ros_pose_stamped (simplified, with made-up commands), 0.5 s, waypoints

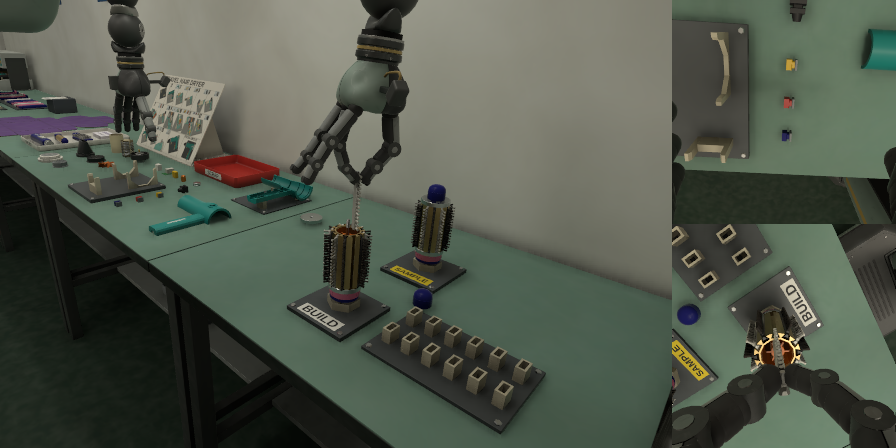R 403 -307 240, -9 4 -99, -89 44 10, 0, tips 0 -10 145, 23 81 145, 0 7 146, -23 84 143. L 401 437 182, 0 0 -100, 0 -100 0, 126, tips 0 76 145, 23 -74 147, 0 -74 147, -23 -74 147. Base. Camera -47 -697 404, 67 64 -38, 70 -71 4
right_pose: {position: {x: 0.4031, y: -0.3070, z: 0.2398}, orientation: {x: 0.526, y: -0.849, z: -0.043, w: 0.028}}
right_gripper: {position: 0.0000}
right_thumb: {thumb_x: 0.0000, thumb_y: -0.0100, thumb_z: 0.1445}
right_index: {index_x: 0.0230, index_y: 0.0806, index_z: 0.1446}
right_middle: {middle_x: 0.0000, middle_y: 0.0066, middle_z: 0.1463}
right_ring: {ring_x: -0.0230, ring_y: 0.0843, ring_z: 0.1429}
left_pose: {position: {x: 0.4014, y: 0.4368, z: 0.1825}, orientation: {x: 1.000, y: 0.000, z: -0.001, w: 0.001}}
left_gripper: {position: 0.1261}
left_thumb: {thumb_x: 0.0000, thumb_y: 0.0758, thumb_z: 0.1449}
left_index: {index_x: 0.0230, index_y: -0.0741, index_z: 0.1465}
left_middle: {middle_x: 0.0000, middle_y: -0.0741, middle_z: 0.1465}
left_ring: {ring_x: -0.0230, ring_y: -0.0741, ring_z: 0.1465}
base: {forward: 0.0000, left: 0.0000, turn_left: 0.000}

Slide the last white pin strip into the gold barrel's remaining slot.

right_pose: {position: {x: 0.4038, y: -0.3081, z: 0.2179}, orientation: {x: 0.525, y: -0.849, z: -0.044, w: 0.028}}
right_gripper: {position: 0.0005}
right_thumb: {thumb_x: 0.0000, thumb_y: -0.0045, thumb_z: 0.1423}
right_index: {index_x: 0.0230, index_y: 0.0798, index_z: 0.1442}
right_middle: {middle_x: 0.0000, middle_y: -0.0037, middle_z: 0.1416}
right_ring: {ring_x: -0.0230, ring_y: 0.0887, ring_z: 0.1399}
left_pose: {position: {x: 0.4016, y: 0.4369, z: 0.1824}, orientation: {x: 1.000, y: 0.000, z: 0.000, w: 0.001}}
base: {forward: 0.0000, left: 0.0001, turn_left: 0.000}
